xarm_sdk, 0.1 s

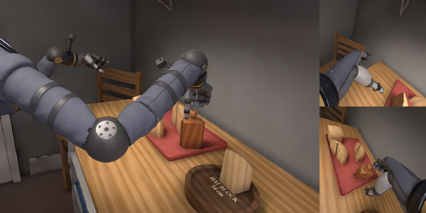R 595 -357 182, 6 13 -99, 86 49 12, 75, tips 15 2 124, 21 92 125, 4 92 125, -12 92 121, -28 94 108. L 557 200 220, 73 -49 -48, -62 -77 -15, 96, tips 15 12 123, 21 -106 124, 4 -106 125, -13 -107 122, -28 -104 102. Base. Camera -3 -946 502, 58 73 -35, 79 -61 4
right.set_servo_cartesian([594.7, -356.6, 182.4, 173.3, -4.7, 120.4])
right.set_gripper_position(663)
right.move_thumb(14.6, 2.1, 124.0)
right.move_index(20.8, 91.9, 125.2)
right.move_middle(3.6, 92.1, 124.8)
right.move_ring(-12.5, 92.2, 121.1)
right.move_little(-28.1, 93.7, 107.6)
left.set_servo_cartesian([556.8, 199.6, 219.6, -163.1, -59.9, -53.3])
left.set_gripper_position(850)
left.move_thumb(15.0, 12.0, 123.1)
left.move_index(21.1, -105.7, 124.2)
left.move_middle(4.0, -106.2, 125.3)
left.move_ring(-12.6, -106.9, 121.5)
left.move_little(-28.2, -104.4, 102.2)
base.move(0.0, 0.0, 0.0)

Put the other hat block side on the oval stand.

right.set_servo_cartesian([601.0, -301.2, 183.2, 174.0, -0.6, 129.4])
right.set_gripper_position(662)
right.move_index(20.8, 91.5, 125.2)
right.move_middle(3.5, 91.8, 124.9)
right.move_ring(-12.5, 92.4, 121.1)
right.move_little(-27.9, 93.5, 108.1)
base.move(-0.1, 0.0, 0.0)
